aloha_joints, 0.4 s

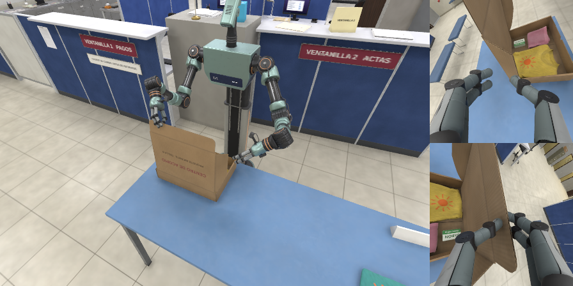R joints 39 2 102 35 -94 11, 658 -117 433, 59 55 -59, 75 -12 65, 0, tips 0 -6 144, 12 11 147, -12 7 146. L joints 40 32 72 78 -96 -7, 628 304 351, 29 -74 -61, -91 0 -42, 30, tips 0 24 146, 12 -23 147, -12 -23 147. Torso joints 829. Base. Camera 1334 559 1122, -65 -35 -67, -46 89 -2
[0.696, 0.563, 1.257, 1.368, -1.684, -0.118, 0.24, 0.000, 0.024, 0.146, 0.012, -0.023, 0.147, -0.012, -0.023, 0.147, 0.675, 0.031, 1.780, 0.616, -1.643, 0.198, 0.00, 0.000, -0.006, 0.144, 0.012, 0.011, 0.147, -0.012, 0.007, 0.146, 0.829, 0.000, 0.000, 0.000]

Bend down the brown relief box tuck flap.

[0.703, 0.559, 1.246, 1.362, -1.686, -0.122, 0.24, 0.000, 0.024, 0.145, 0.012, -0.023, 0.147, -0.012, -0.024, 0.146, 0.588, 0.032, 1.850, 0.609, -1.564, 0.089, 0.00, 0.000, 0.008, 0.136, 0.012, -0.008, 0.138, -0.012, -0.006, 0.140, 0.829, 0.000, 0.000, 0.000]
